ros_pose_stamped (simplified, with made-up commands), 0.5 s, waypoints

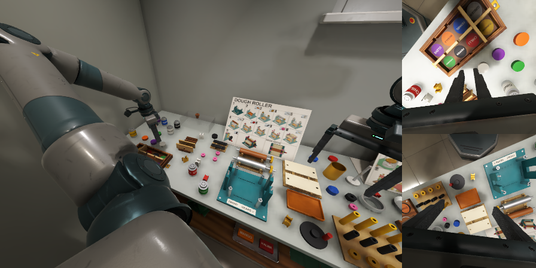R 575 32 266, 0 0 -100, 0 100 0, 128. L 242 699 105, 9 -6 -99, 7 100 -5, 24. Base. Head 55 38. Camera 103 73 607, 45 64 -62, 82 -58 0
right_pose: {position: {x: 0.5750, y: 0.0325, z: 0.2662}, orientation: {x: 0.000, y: -1.000, z: 0.001, w: 0.001}}
right_gripper: {position: 0.1280}
left_pose: {position: {x: 0.2419, y: 0.6993, z: 0.1051}, orientation: {x: 0.032, y: 0.998, z: -0.027, w: 0.046}}
left_gripper: {position: 0.0242}
base: {forward: 0.0000, left: 0.0000, turn_left: 0.000}
head: {pan: 0.953, tilt: 0.668}

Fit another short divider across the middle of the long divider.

right_pose: {position: {x: 0.5751, y: 0.0324, z: 0.2661}, orientation: {x: 0.000, y: -1.000, z: 0.001, w: 0.001}}
left_pose: {position: {x: 0.3580, y: 0.6440, z: 0.1055}, orientation: {x: 0.334, y: 0.936, z: -0.054, w: 0.096}}
base: {forward: 0.0001, left: 0.0001, turn_left: 0.000}
